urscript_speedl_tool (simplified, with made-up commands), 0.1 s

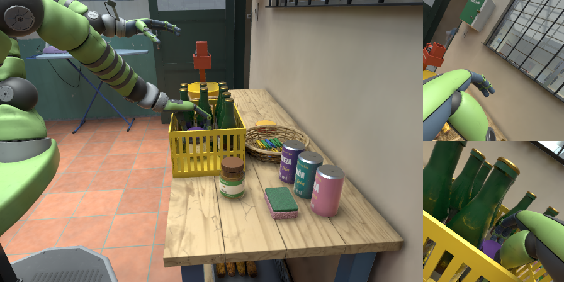R -69 391 861, 33 94 6, 92 -33 19, 62, tips 14 3 146, 23 80 144, 6 80 144. L -158 88 1038, 88 35 -32, -39 15 -91, 118, tips 15 27 141, 23 -110 144, 6 -110 144. Camera 485, -1 44 90, 100 2 0

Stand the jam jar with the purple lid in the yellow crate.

right: speedl(in_tool([-0.005, -0.003, 0.006, 0.00, 0.00, 0.00]), a=5)
right: rq_move(155)
right: set_thumb([0.000, 0.000, 0.000])
right: set_index([0.000, 0.000, 0.000])
right: set_middle([0.000, 0.000, 0.000])
left: speedl(in_tool([0.000, 0.000, 0.000, 0.00, 0.00, 0.00]), a=5)
left: rq_move(0)
left: set_thumb([0.000, 0.000, 0.000])
left: set_index([0.000, 0.000, 0.000])
left: set_middle([0.000, 0.000, 0.000])
